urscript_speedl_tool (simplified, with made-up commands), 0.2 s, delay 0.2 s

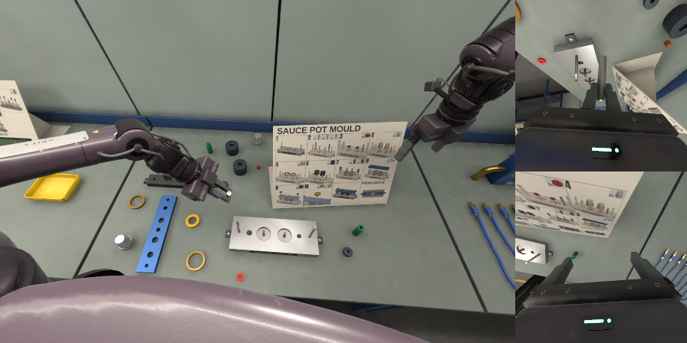R 438 445 386, 0 100 0, 96 0 28, 110. L -93 552 314, 61 79 -4, 28 -17 95, 15. Base. Camera 1579, 0 81 58, 100 0 0

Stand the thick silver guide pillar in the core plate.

right: speedl(in_tool([0.000, 0.000, 0.000, 0.00, 0.00, 0.00]), a=5)
right: rq_move(0)
left: speedl(in_tool([-0.066, -0.116, 0.121, -0.05, -0.30, -0.39]), a=5)
left: rq_move(240)
set_base([0.000, 0.000, 0.00])
